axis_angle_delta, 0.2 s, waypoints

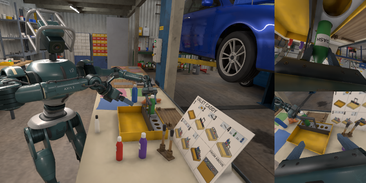R 469 149 270, 18 79 -58, 98 -22 0, 110. L 415 496 137, 63 -47 -62, 60 80 -1, 45. Base. Camera 1032 -444 588, -60 74 -31, 77 64 4

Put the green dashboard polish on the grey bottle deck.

right position: 0.0 0.0 0.0
left position: -0.1 0.1 -0.5; rotation: 0.43 0.25 0.87 0.1; gripper: 3.8
base: 0.0 0.0 0.0
